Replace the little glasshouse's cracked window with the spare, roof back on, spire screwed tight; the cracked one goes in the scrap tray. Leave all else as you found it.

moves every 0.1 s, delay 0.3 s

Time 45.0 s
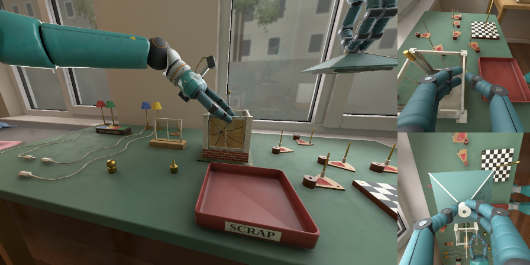C517 R584473336500600501477501403012t500484644i512511645m488515647e613438270 L518514336575564482476501403002t500509646i512490647m488490647e414478304 E507517

Lt500484492i500511495m500510495
Rt500519492i500489496m500480491 Lt500483491i500512494m500511495
L500498500i500513494m500512495
L500487500
L500473500
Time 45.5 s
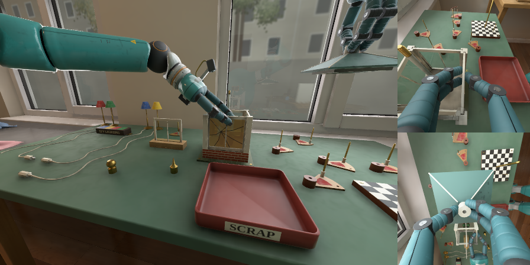C517 R584473336500600501477501403012t500484644i512511645m488515647e613438270 L519515336575564482476501403000t500507646i512492647m488492646e414478304 E507517

L500462500e500478503
L500456500e500474503
L500454500
L501455497
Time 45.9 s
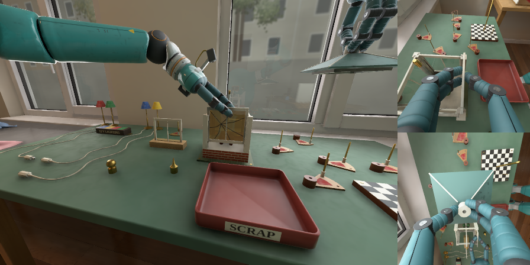C517 R584473336500600501477501403012t500483645i512511646m488515647e613438270 L518505336575564482476501403000t500507645i512492647m488492646e414472304 E507517

L503463484504500498500
L505476468510500497500
L506492453515500495500
L507508446518500494500
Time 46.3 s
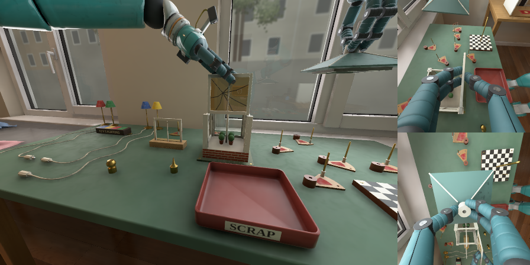C517 R584473336500600501477501403012t500483645i512511646m488515647e613438270 L519487333575564484476503403000t500507645i512492647m488492646e412463304 E507517

L506524454518499495500e480497489
L505533468517500496500e488497493
L503540476516500496500
L502546483516500497500e497533498
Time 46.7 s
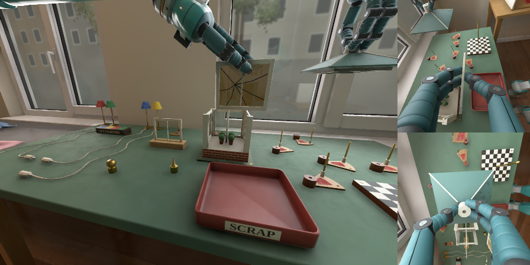C517 R584473336500600501477501403012t500483645i512511646m488515647e613438270 L522489314580561500478529407000t500507645i512492647m488492646e402460300 E507517

L501548488515500498500e498549496
L501540493512499498500e499545494
L500528496509499499500
L500516498505499500500
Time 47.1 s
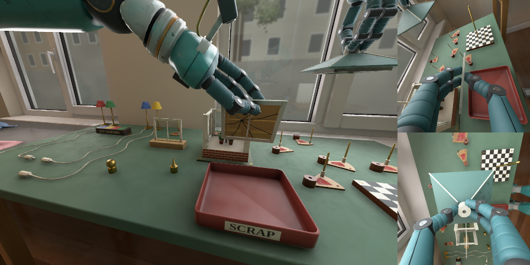C517 R584473336500600501477501403012t500483645i512511646m488515647e613438270 L523508305582555513480550416000t500507645i512492647m488492646e400472298 E507517

hold
L500500500501500500500
hold
hold
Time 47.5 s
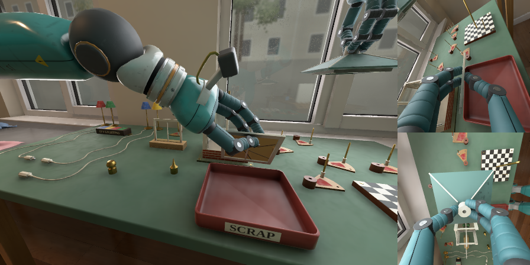C517 R584474335500600501477501403012t500483645i512511646m488515647e613438269 L523516304583552519482557420000t500507645i512492647m488492646e400481296 E507517

L499510500500499500500
L499521499500498499500
L499525498
L500521497500499499500t500488494i500510495m500509496
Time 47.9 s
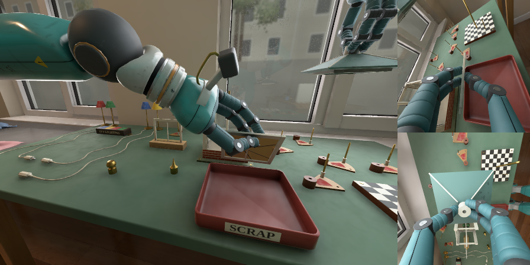C517 R584473335500600501477501403012t500483645i512511646m488515647e613438269 L523517304583552520482558420000t500507645i512492647m488492646e400483296 E507517

L500515497500499502500t500496499i500504499m500503499
L500510496498499506500t500501500i500499500m500499500
L499505493497498508500t500502500i500498500m500498500
L499504492497496509500t500499500i500499500m500501500
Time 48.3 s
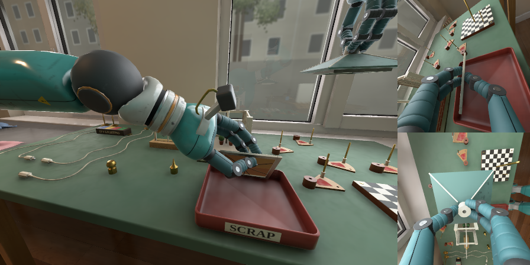C517 R584473335500600501477501403012t500483645i512511646m488515647e613438269 L523526303583552521484558420000t500508646i512492647m488491647e400491293 E507517

L499505492497495510500t500500499i500499500m500500499
L500507493496495511500t500503499i500496500m500497499
L500510494495494512500t500512499i500490500m500490499
L501511496495494512500t500506499i500497500m500495500
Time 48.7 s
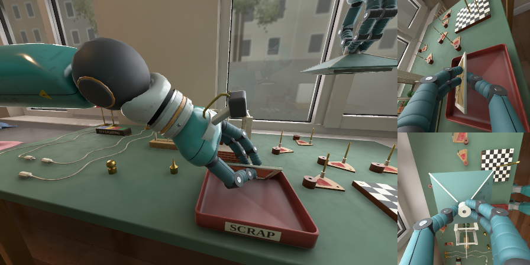C517 R584473335500600501477501403012t500483645i512511646m488515647e613438269 L522528300574563523481552417003t500510646i512490647m488488647e405490296 E507517

L501512498496495512500t500511500i500491500m500490500e524494512
L501512499496496512500t500504500i500495500m500497500
L502509499494496511500t500507500i500491500m500494500
L501506499493497509500t500503500i500495500m500497500
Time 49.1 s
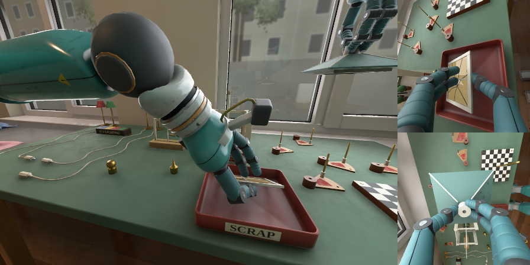C517 R584473335500600501477501403012t500483645i512511646m488515647e613438270 L522534298560577523480543412019t500519645i512484647m488481646e414489301 E507517

L500504494491498508500t500505500i500494500m500495500
Ri500490496m500479490 L499501490491499506500
L499492492496499503500t500503500m500498500
L498484495501500501500t500501500
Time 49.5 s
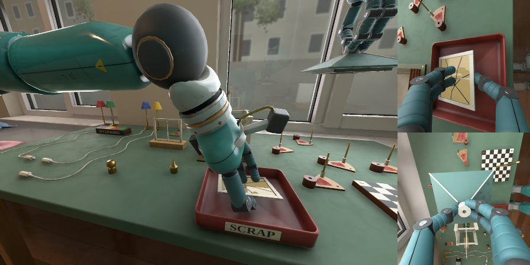C517 R584473336500600501477501403012t500483645i512511646m488515647e613438270 L522537297547587517478530407033t500526645i512476647m488475647e422486304 E507517

L499488497502500500500
hold
L500500500
hold
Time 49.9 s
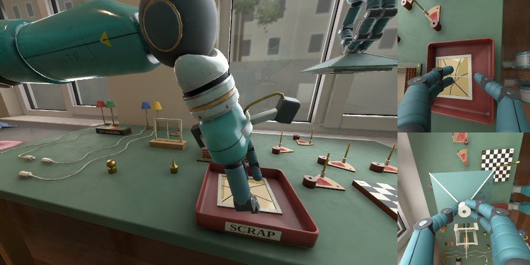C517 R584473335500600501477501403012t500483645i512511646m488515647e613438270 L521533294544588516478528406038t500528645i512473647m488473647e424483305 E507517

L500498501
L499487501
L495475504499500499500t500496500i500505500m500504500
L483467513498500497500t500490500m500510500
L471464522496501496500t500495500i500506500m500505500
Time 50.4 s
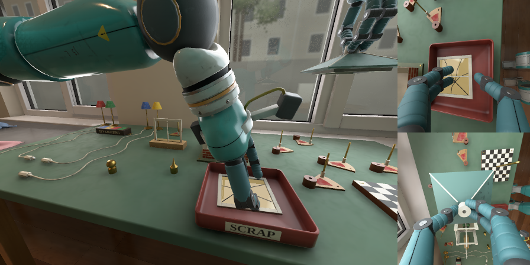C517 R584473336500600501477501403012t500483645i512511646m488515647e613438270 L521530295544588516478527406038t500528645i512473647m488473647e423482306 E507517

L461468530494501495500t500495500i500506500m500505500
L456473534493501495500t500499500i500501500m500501500
L455478537493501495500t500495499i500503499m500504499
L458480540493501494500t500498500i500503500m500503500
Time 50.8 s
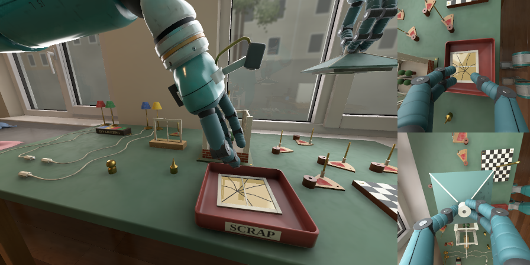C517 R584473335500600501477501403012t500483645i512511646m488515647e613438270 L510516303549586511479524405025t500521645i512479647m488480647e407472302 E507517

L460484544493502494500t500495499i500505499m500504499
L463487548493502494500t500500501i500501500m500501500
L467491551493501495500
L471495553493501495500
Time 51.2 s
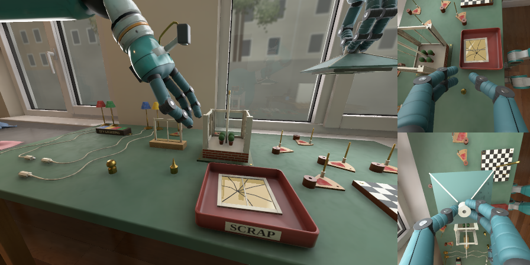C517 R584473335500600501477501403012t500483645i512511646m488515647e613438270 L492507321556583501479515403017t500518645i512483646m488483646e390467291 E507517

L475498554494502495500e517506513
L478501553494501495500e525505518
L483504548495501496500
L486508542495501496500
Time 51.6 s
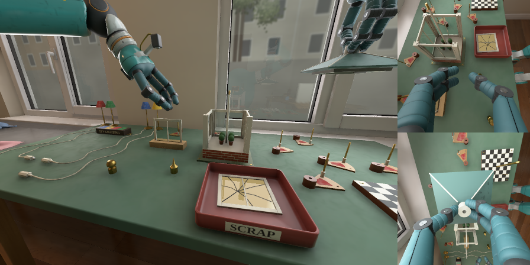C517 R584473336500600501477501403012t500483645i512511646m488515647e613438270 L479504344563577491478507403018t500518646i512483646m488483646e393469293 E507517

L491513534495501497500
L498518520496500498500
L503519508497500499500
L502512502
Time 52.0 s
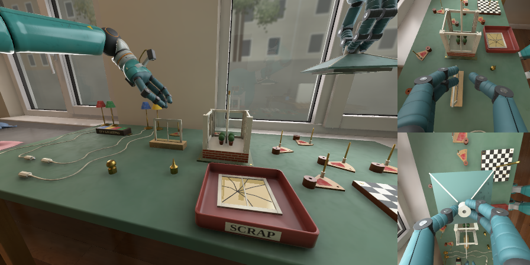C517 R584473335500600501477501403012t500483645i512511646m488515647e613438269 L473507362568572483476500403018t500518646i512483646m488483646e408472302 E507517

L501503501
hold
hold
L500511501500499500500t500494499i500504500m500504500
